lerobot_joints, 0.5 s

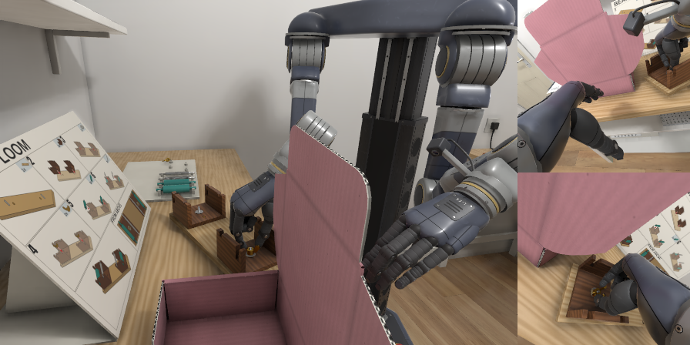R joints -40 33 -1 79 -35 -95 56, 507 19 58, -1 -6 -100, 91 -41 2, 7, tips 15 31 124, 15 62 126, 6 43 74, -10 40 66, -22 39 59. L joints 35 7 0 114 45 -88 -30, 442 259 106, 18 -31 -93, -95 20 -25, 96, tips 15 12 123, 21 -106 124, 4 -106 125, -13 -107 122, -28 -104 102. Torso joints 578. Base. Camera 869 392 391, -67 -66 -34, -71 70 3
{"right_j1.pos": -40.2, "right_j2.pos": 32.9, "right_j3.pos": -0.7, "right_j4.pos": 78.6, "right_j5.pos": -35.0, "right_j6.pos": -94.8, "right_j7.pos": 55.5, "right_grip.pos": 7, "right_thumb_x.pos": 14.7, "right_thumb_y.pos": 31.0, "right_thumb_z.pos": 124.4, "right_index_x.pos": 15.3, "right_index_y.pos": 62.2, "right_index_z.pos": 125.7, "right_middle_x.pos": 6.2, "right_middle_y.pos": 43.4, "right_middle_z.pos": 74.2, "right_ring_x.pos": -9.7, "right_ring_y.pos": 40.5, "right_ring_z.pos": 65.7, "right_little_x.pos": -21.7, "right_little_y.pos": 39.4, "right_little_z.pos": 59.5, "left_j1.pos": 34.5, "left_j2.pos": 7.1, "left_j3.pos": -0.5, "left_j4.pos": 113.6, "left_j5.pos": 45.0, "left_j6.pos": -88.4, "left_j7.pos": -30.4, "left_grip.pos": 100, "left_thumb_x.pos": 15.0, "left_thumb_y.pos": 12.0, "left_thumb_z.pos": 123.1, "left_index_x.pos": 21.1, "left_index_y.pos": -105.6, "left_index_z.pos": 124.2, "left_middle_x.pos": 4.0, "left_middle_y.pos": -106.2, "left_middle_z.pos": 125.3, "left_ring_x.pos": -12.6, "left_ring_y.pos": -106.9, "left_ring_z.pos": 121.5, "left_little_x.pos": -28.1, "left_little_y.pos": -104.4, "left_little_z.pos": 102.2, "t1.pos": 577.6, "forward.pos": 0.0, "left.pos": 0.0, "turn_left.pos": 0.0}

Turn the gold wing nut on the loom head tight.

{"right_j1.pos": -25.4, "right_j2.pos": 27.1, "right_j3.pos": -1.7, "right_j4.pos": 91.3, "right_j5.pos": 1.7, "right_j6.pos": -81.9, "right_j7.pos": -10.2, "right_grip.pos": 6, "right_thumb_x.pos": 15.2, "right_thumb_y.pos": 31.3, "right_thumb_z.pos": 124.2, "right_index_x.pos": 15.4, "right_index_y.pos": 62.1, "right_index_z.pos": 125.3, "right_middle_x.pos": 6.1, "right_middle_y.pos": 43.4, "right_middle_z.pos": 74.2, "right_ring_x.pos": -9.8, "right_ring_y.pos": 40.5, "right_ring_z.pos": 65.1, "right_little_x.pos": -21.4, "right_little_y.pos": 39.5, "right_little_z.pos": 59.0, "left_j1.pos": 34.5, "left_j2.pos": 7.1, "left_j3.pos": -0.5, "left_j4.pos": 113.6, "left_j5.pos": 45.1, "left_j6.pos": -88.4, "left_j7.pos": -30.5, "left_grip.pos": 100, "left_thumb_x.pos": 15.0, "left_thumb_y.pos": 11.9, "left_thumb_z.pos": 123.1, "left_index_x.pos": 21.1, "left_index_y.pos": -105.6, "left_index_z.pos": 124.2, "left_middle_x.pos": 4.0, "left_middle_y.pos": -106.2, "left_middle_z.pos": 125.3, "left_ring_x.pos": -12.6, "left_ring_y.pos": -106.9, "left_ring_z.pos": 121.5, "left_little_x.pos": -28.2, "left_little_y.pos": -104.4, "left_little_z.pos": 102.2, "t1.pos": 577.5, "forward.pos": 0.0, "left.pos": 0.0, "turn_left.pos": 0.0}
